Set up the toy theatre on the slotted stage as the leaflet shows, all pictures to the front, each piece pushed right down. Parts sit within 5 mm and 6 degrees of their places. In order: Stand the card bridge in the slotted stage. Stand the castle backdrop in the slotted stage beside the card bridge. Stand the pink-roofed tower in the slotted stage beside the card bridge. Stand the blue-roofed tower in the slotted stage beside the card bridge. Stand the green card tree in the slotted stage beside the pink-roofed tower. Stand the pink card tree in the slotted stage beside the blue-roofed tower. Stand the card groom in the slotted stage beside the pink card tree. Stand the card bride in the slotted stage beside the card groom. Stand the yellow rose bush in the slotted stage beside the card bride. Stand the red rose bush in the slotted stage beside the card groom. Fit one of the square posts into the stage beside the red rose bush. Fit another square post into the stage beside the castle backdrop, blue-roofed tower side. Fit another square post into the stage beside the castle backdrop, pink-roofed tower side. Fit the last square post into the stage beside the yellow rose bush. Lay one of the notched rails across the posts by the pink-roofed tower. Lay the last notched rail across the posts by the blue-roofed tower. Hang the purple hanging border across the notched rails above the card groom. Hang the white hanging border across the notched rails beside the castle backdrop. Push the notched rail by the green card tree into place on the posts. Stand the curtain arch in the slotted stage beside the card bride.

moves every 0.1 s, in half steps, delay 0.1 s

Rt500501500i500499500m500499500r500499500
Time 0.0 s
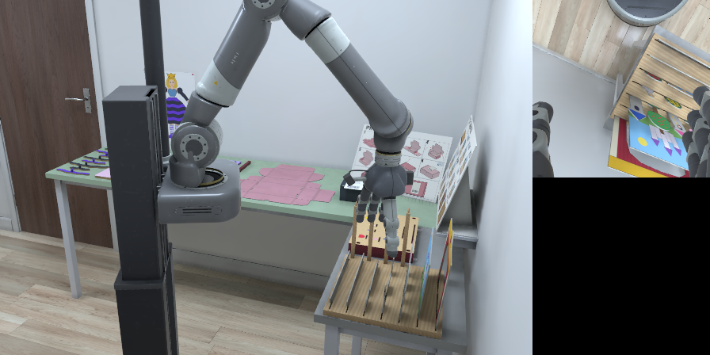C521 R569648521500600500494500600153t500408676i530590678m500590678r470590678e500513546

R500500500500512500500t500509500i500491500m500491500r500491500
R500500500500532500500t500512500i500488500m500488500r500488500
R500500500500548500500t500511499i500489499m500489499r500489499
R500500500500556500500t500508499i500490499m500490499r500490499
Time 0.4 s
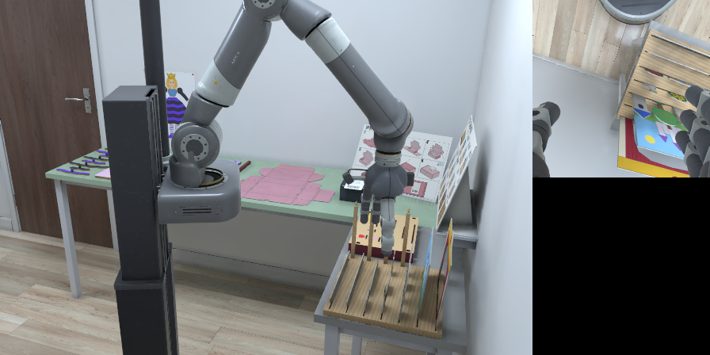C521 R569648521500600500516500599136t500419676i530578678m500578678r470578678e500514548

R500500500500564500500t500507500i500489500m500489500r500489500
R500500500500572500500t500506500i500488500m500488500r500488500
R500500500500580500500t500507500i500488500m500488500r500488500
R500500500500586500500t500507499i500488500m500488500r500488500
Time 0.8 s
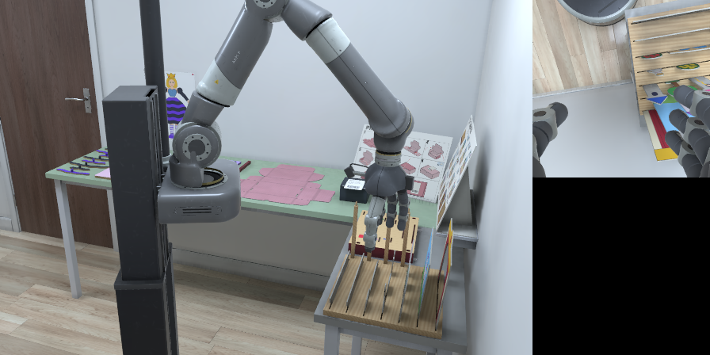C521 R569648521500600500566500575114t500427676i530564678m500564678r470564678e501514551

R500500500500584500500t500508499i500488500m500488500r500488500
R500500500500580500500t500509500i500488500m500488500r500488500e508506527
R500498500500574500500t500510500i500488500m500488500r500488500
R499500502500566500500t500511500i500488500m500488500r500488500
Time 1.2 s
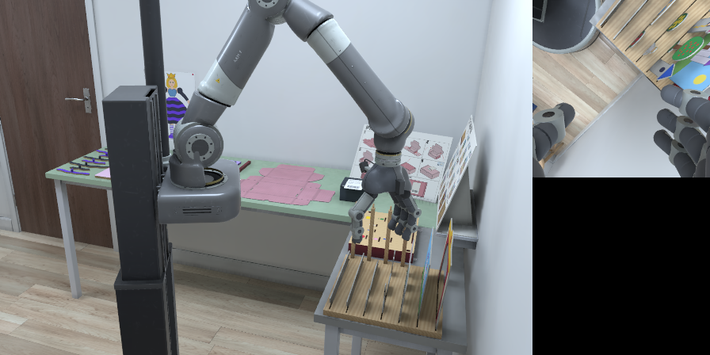C521 R569648521500600500599500516087t500438676i530548678m500548678r470548678e503515556

R500500500500558500500t500511500i500488500m500488500r500488500
R498500499500550500500t500511500i500488500m500488500r500488500
R500500500500534500500t500510500i500488500m500488500r500488500
R500500500t500512500i500488500m500488500r500488500
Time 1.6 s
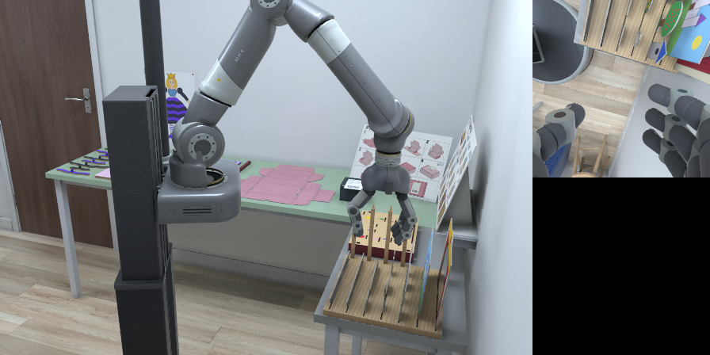C521 R569648521500600500599500484064t500448676i530535678m500535678r470535678e504516559

Rt500512500i500488500m500488500r500488500
Rt500512500i500488500m500488500r500488500
R500500500500500500500t500512500i500495500m500495500r500495500
Rt500512500i500495500m500495500r500495500 B500500501
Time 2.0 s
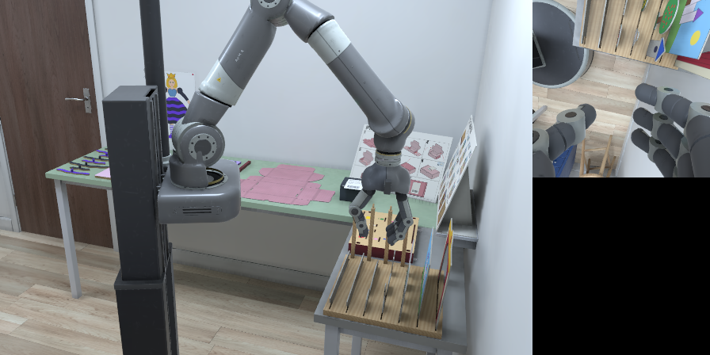C521 R569648521500600500599500483036t500463676i530522678m500522678r470522678e504516559

Rt500513500 B500500505
Rt500513500 B500500511
Rt500503499i500497499m500497499r500497499 B500500519
Rt500502500i500499500m500499500r500499500 B500500526
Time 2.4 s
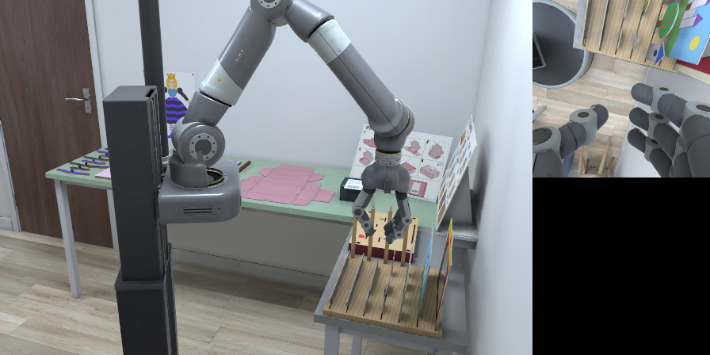C521 R570648527500600500599500488021t500474676i530519678m500519678r470519678e503516561

Rt500503499i500499500m500499500r500499500 B500500533
Rt500509498i500497499m500497499r500497499 B500500539
R499500502t500501500i500501500m500501500r500501500 B500500545
Rt500501500i500501500m500501500r500501500 B500500551
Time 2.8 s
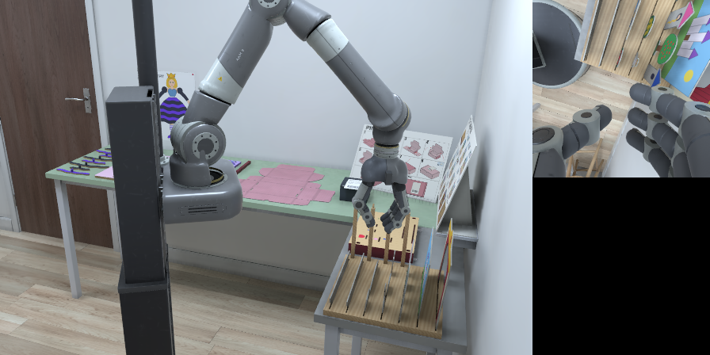C521 R572648544500600500600500500016t500478675i530518678m500518678r470518678e501516569

Rt500500501 B500500557
B500500562
B500500566
R501500501 B500500569
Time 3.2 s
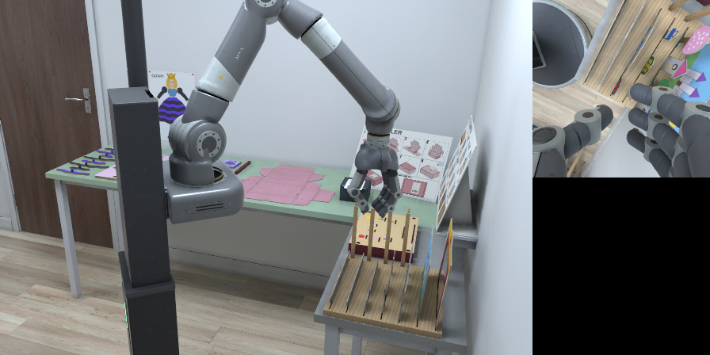C521 R571648566500600500598500517017t500478676i530519678m500519678r470519678e496516580

B500500573
B500500576
R498498501 B500500579
B500500580
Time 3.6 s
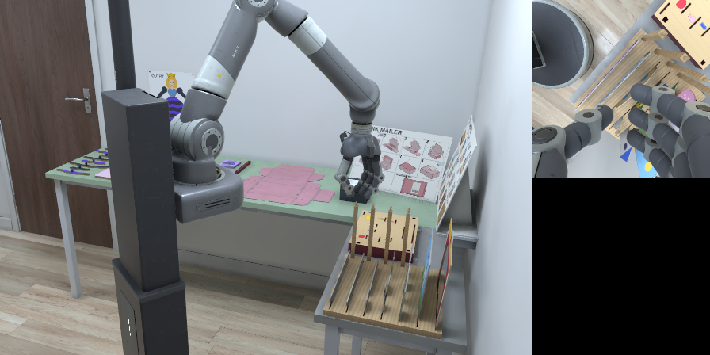C521 R563648597500600500592500540017t500479676i530519678m500519678r470519678e488516593

B500500581
B500500582
B500500582
B500500581
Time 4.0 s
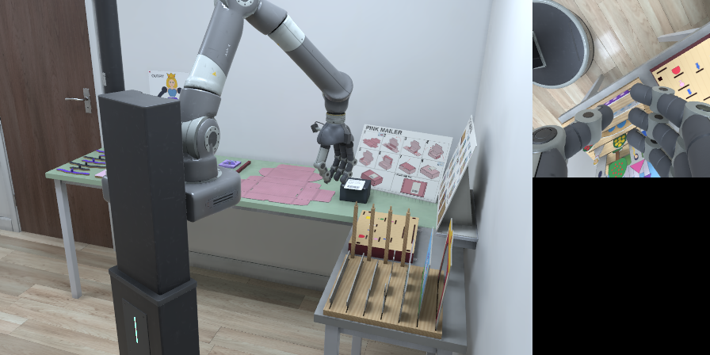C521 R547648627500600500579500562017t500479676i530519678m500519678r470519678e475516603

B500500579
B500500577
B500500575
B500500572
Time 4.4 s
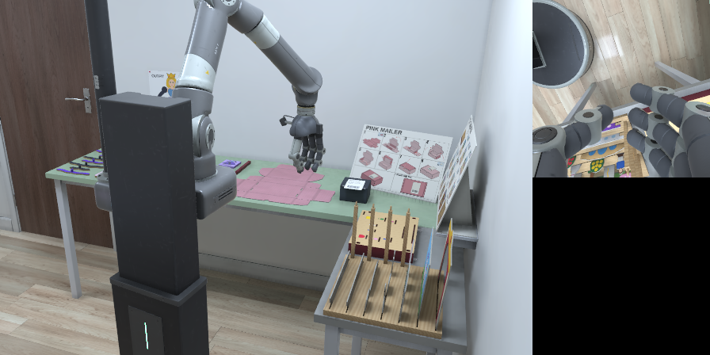C521 R523648653500600500559500581017t500479676i530519678m500519678r470519678e461516610

R500500498 B500500568
B500500563
B500500558
B500500553
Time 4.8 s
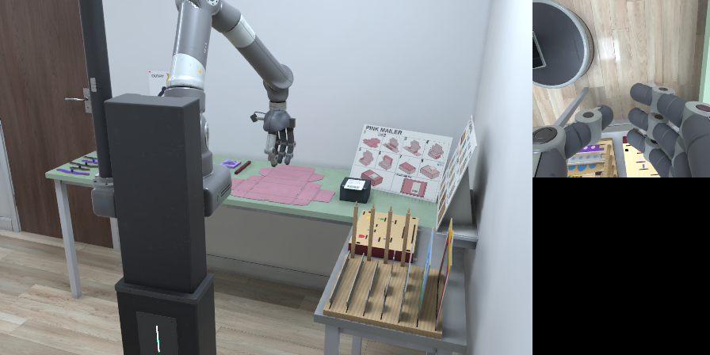C521 R501648666500600500543500590017t500479676i530519678m500519678r470519678e448516613

R502500500 B500500548
B500500542
B500500535
B500500529
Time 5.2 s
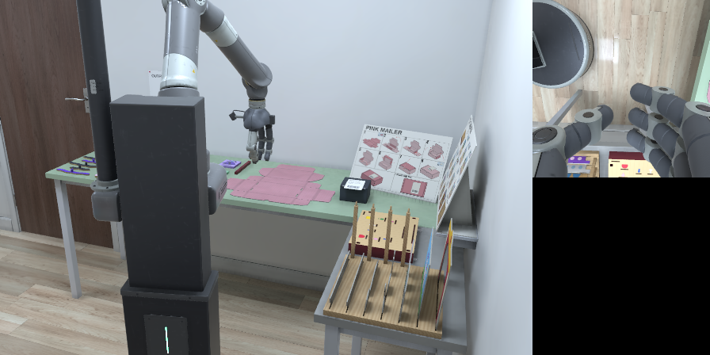C521 R486648673500600500531500595017t500479676i530519678m500519678r470519678e440516614

R501500498 B500500522
B500500515
R503500499 B500500507
B502500501
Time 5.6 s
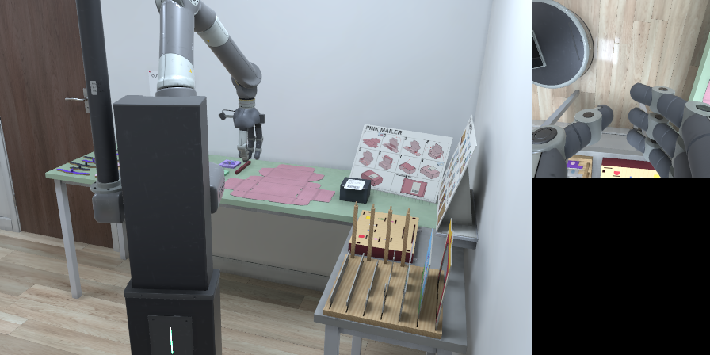C521 R482648674500600500527500596017t500479676i530519678m500519678r470519678e437516613

B508500499
B516500498
B525500496
B533500495
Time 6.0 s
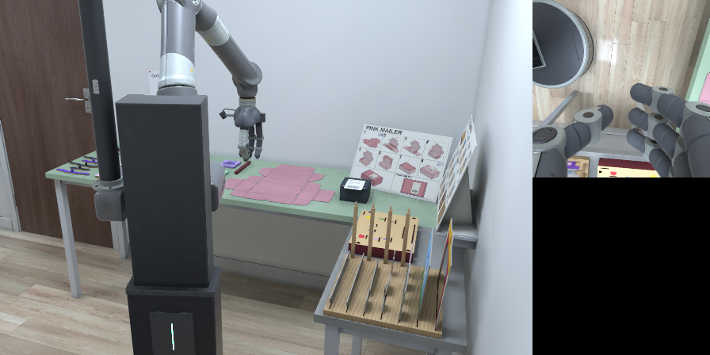C521 R483648681500600500528500596017t500479676i530519678m500519678r470519678e437516620

B540500494
B546500494
B553500493
B558499492
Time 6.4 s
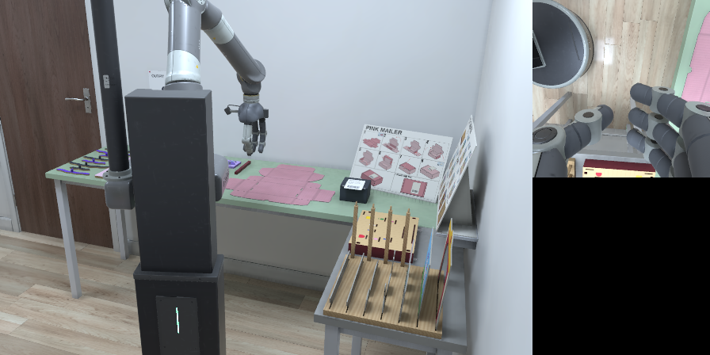C521 R486648700500600500530500596017t500479676i530519678m500519678r470519678e440516640

B562499491
B565500493
B567500493
B568499491
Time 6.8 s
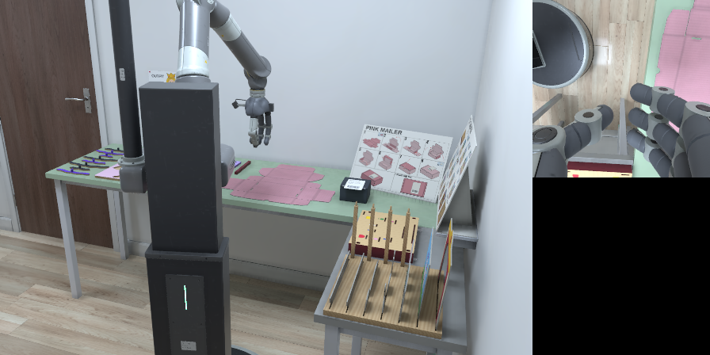C521 R492648728500600500532500595017t500479676i530519678m500519678r470519678e444516669

R502500501 B568499490
B567499492
B565500493
B561500494
